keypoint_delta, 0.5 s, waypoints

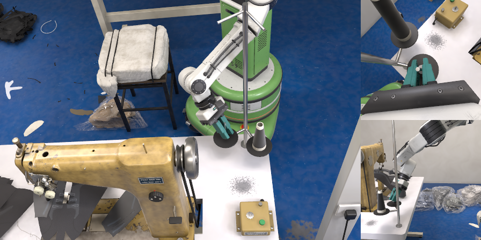R 14 1091 786, 44 81 -39, -66 0 -75, 13. Camera 1230, -10 78 61, 99 13 0

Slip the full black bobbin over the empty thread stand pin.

R500496501515502518482502483
